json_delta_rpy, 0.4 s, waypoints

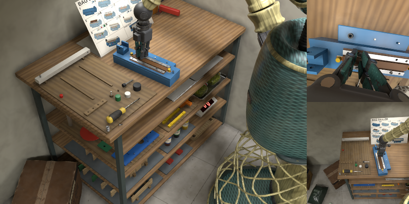R 631 -424 83, 4 4 -100, -73 68 0, 15. Base. Camera 601 1130 1276, -1 -71 -70, -100 1 0

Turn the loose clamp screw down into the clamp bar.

{"arm": {"position": {"x": -7.6, "y": 1.8, "z": -0.3}, "rotation": {"roll": -0.1, "pitch": 0.1, "yaw": 53.5}}}
